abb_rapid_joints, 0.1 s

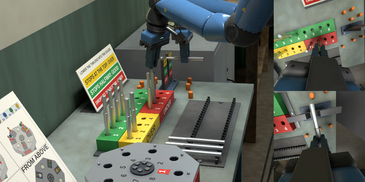R joints 21 2 98 0 -101 -15, 427 -348 125, 0 0 -100, -10 -99 0, 14. L joints -38 21 83 -1 -89 5, 513 -112 187, 23 -14 -96, -54 -84 0, 10. Torso joints 827. Base. Camera 219 1328 681, 22 -90 -37, -98 -21 -8
T_ROB_R: MoveAbsJ [20.8,2.5,98.4,-0.1,-101.0,-15.1], vmax, fine, tool0;
T_ROB_R: g_MoveTo 14.1;
T_ROB_L: MoveAbsJ [-37.7,21.3,82.8,-1.4,-88.6,5.2], vmax, fine, tool0;
T_ROB_L: g_MoveTo 10.2;
Set_torso [826.5];
Set_base [0.0,0.0,0.0];

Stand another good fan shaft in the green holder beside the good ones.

T_ROB_R: MoveAbsJ [20.8,2.3,95.6,-0.1,-98.0,-15.1], vmax, fine, tool0;
T_ROB_R: g_MoveTo 0.1;
T_ROB_L: MoveAbsJ [-37.8,21.1,80.5,-1.5,-86.1,5.8], vmax, fine, tool0;
T_ROB_L: g_MoveTo 7.1;
Set_base [0.1,0.0,0.0];
